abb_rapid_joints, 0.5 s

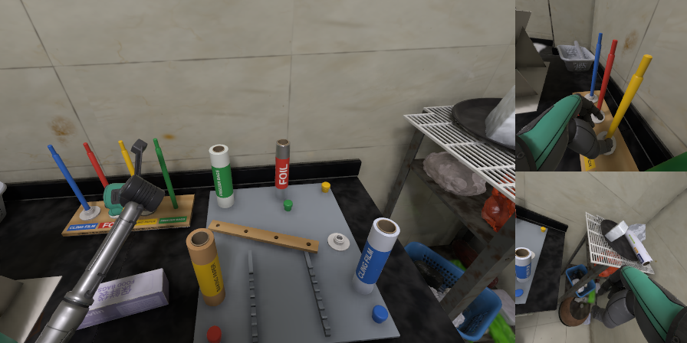R joints 29 99 -1 135 83 -78 54, 394 -301 1131, 0 0 -100, 99 -14 0, 11, tips 14 28 124, 15 65 125, 7 44 74, -10 41 66, -22 39 60. L joints 9 25 7 103 -24 -83 121, 501 519 903, 67 26 -70, 37 -93 0, 23, tips 15 -20 125, 15 -74 126, 6 -43 74, -10 -40 66, -21 -39 59. Torso joints 284. Base. Head 19 32. Camera 121 28 1354, 75 27 -60, 32 -95 -3
T_ROB_R: MoveAbsJ [28.9,98.7,-1.1,135.2,82.7,-77.6,54.0], vmax, fine, tool0;
T_ROB_R: g_MoveTo 11.3;
T_ROB_R: Set_thumb [14.4,28.1,123.9];
T_ROB_R: Set_index [15.0,65.0,125.2];
T_ROB_R: Set_middle [6.6,43.7,73.7];
T_ROB_R: Set_ring [-9.8,40.6,66.1];
T_ROB_R: Set_little [-21.6,38.7,59.9];
T_ROB_L: MoveAbsJ [8.7,25.5,7.4,103.5,-24.0,-83.0,121.0], vmax, fine, tool0;
T_ROB_L: g_MoveTo 23.4;
T_ROB_L: Set_thumb [14.8,-20.0,124.8];
T_ROB_L: Set_index [15.2,-73.7,125.7];
T_ROB_L: Set_middle [6.4,-43.2,74.0];
T_ROB_L: Set_ring [-9.7,-40.0,66.3];
T_ROB_L: Set_little [-21.2,-39.3,59.2];
Set_torso [284.2];
Set_base [0.0,0.0,0.0];
Set_head [18.5,32.3];

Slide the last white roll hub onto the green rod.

T_ROB_R: g_MoveTo 11.5;
T_ROB_R: Set_thumb [13.8,27.7,123.9];
T_ROB_R: Set_index [14.9,64.9,125.9];
T_ROB_R: Set_middle [6.6,44.1,73.2];
T_ROB_R: Set_ring [-9.9,40.6,65.4];
T_ROB_R: Set_little [-21.4,38.6,59.9];
T_ROB_L: MoveAbsJ [22.4,30.9,9.3,113.2,-17.4,-101.4,105.7], vmax, fine, tool0;
T_ROB_L: g_MoveTo 23.5;
T_ROB_L: Set_thumb [15.0,-19.6,124.8];
T_ROB_L: Set_index [15.2,-73.5,125.7];
T_ROB_L: Set_middle [6.4,-43.3,74.2];
T_ROB_L: Set_ring [-9.7,-40.1,66.3];
T_ROB_L: Set_little [-21.5,-39.8,58.8];
Set_base [-0.1,-0.1,0.0];
